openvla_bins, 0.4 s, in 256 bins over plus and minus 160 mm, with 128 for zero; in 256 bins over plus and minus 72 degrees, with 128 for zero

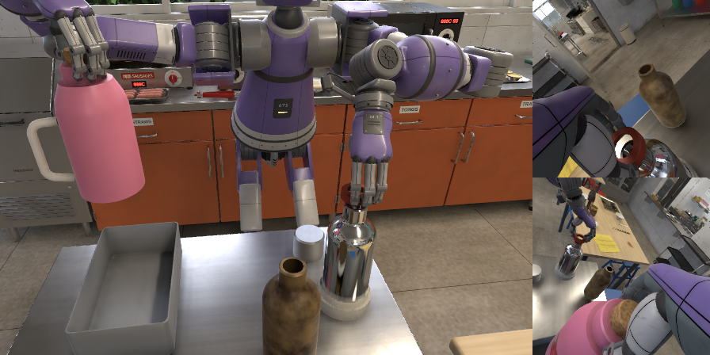R -282 -170 591, 0 87 50, 84 27 -47, 54, tips 15 13 124, 21 83 125, 3 82 126, -13 75 122. L 160 23 676, 0 87 49, 13 -49 86, 44, tips 15 -16 124, 21 -76 125, 3 -74 125, -13 -69 122. Base. Camera 633, 0 -86 -50

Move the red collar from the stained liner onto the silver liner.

128 128 128 128 128 128 104 128 128 128 128 128 128 128 128 128 128 128 128 129 130 130 128 128 128 76 128 128 128 128 128 128 128 128 128 128 128 128 128 128 128
